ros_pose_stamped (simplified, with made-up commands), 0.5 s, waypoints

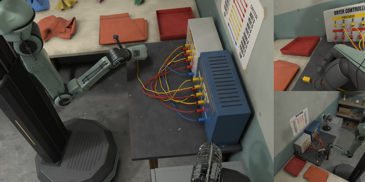R 440 375 46, -20 68 -70, 97 26 -3, 9, tips 20 36 148, 21 75 150, 8 52 89, -13 48 80. Base. Camera 713 -761 1222, -16 58 -80, 98 17 -7
pose: {position: {x: 0.4400, y: 0.3749, z: 0.0462}, orientation: {x: -0.567, y: -0.728, z: -0.224, w: 0.313}}
gripper: {position: 0.0087}
thumb: {thumb_x: 0.0196, thumb_y: 0.0361, thumb_z: 0.1482}
index: {index_x: 0.0210, index_y: 0.0755, index_z: 0.1500}
middle: {middle_x: 0.0079, middle_y: 0.0524, middle_z: 0.0894}
ring: {ring_x: -0.0132, ring_y: 0.0479, ring_z: 0.0801}
base: {forward: 0.0000, left: 0.0000, turn_left: 0.000}

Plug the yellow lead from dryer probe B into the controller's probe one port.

pose: {position: {x: 0.4248, y: 0.4146, z: 0.0212}, orientation: {x: -0.569, y: -0.715, z: -0.241, w: 0.327}}
thumb: {thumb_x: 0.0198, thumb_y: 0.0361, thumb_z: 0.1483}
index: {index_x: 0.0210, index_y: 0.0759, index_z: 0.1498}
middle: {middle_x: 0.0084, middle_y: 0.0525, middle_z: 0.0889}
ring: {ring_x: -0.0132, ring_y: 0.0479, ring_z: 0.0802}
base: {forward: -0.0001, left: 0.0000, turn_left: 0.000}
